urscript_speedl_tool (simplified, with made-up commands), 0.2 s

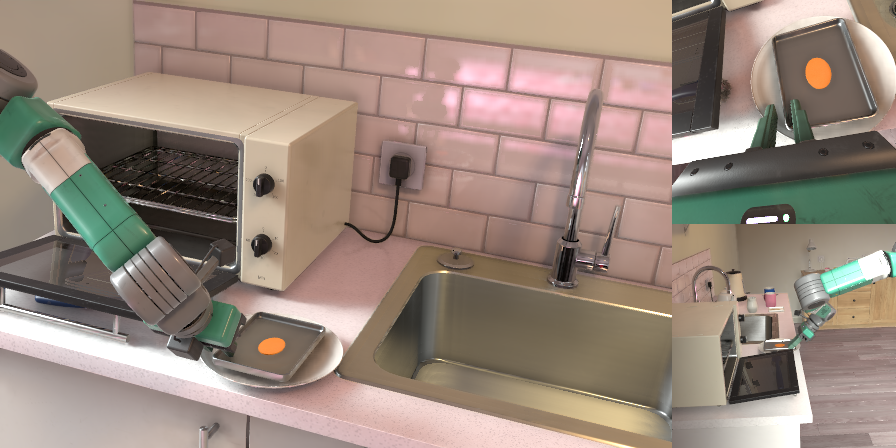R -119 555 951, 23 72 66, 94 0 -33, 20. Base. Camera 593, 2 36 93, 100 -7 0

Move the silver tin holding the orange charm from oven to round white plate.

speedl(in_tool([0.013, -0.002, -0.040, 0.00, -0.03, 0.00]), a=5)
rq_move(208)
set_base([0.000, 0.000, 0.00])
